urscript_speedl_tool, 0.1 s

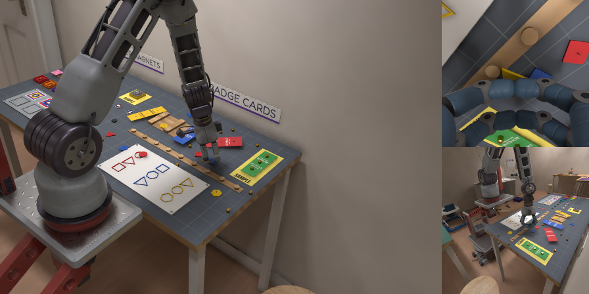R 13 816 1082, 22 97 4, -15 -1 99, 0, tips 18 -7 130, 18 5 130, -18 6 130, -18 -6 130. Base. Camera 1657, 3 58 81, 100 -5 0

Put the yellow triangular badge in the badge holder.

speedl(in_tool([0.106, -0.152, -0.002, 0.13, -0.01, 0.46]), a=5)
rq_move(255)
set_thumb([0.000, 0.000, 0.000])
set_index([0.000, 0.000, 0.000])
set_middle([0.000, 0.000, 0.000])
set_ring([0.000, 0.000, 0.000])
set_base([0.000, 0.000, 0.00])
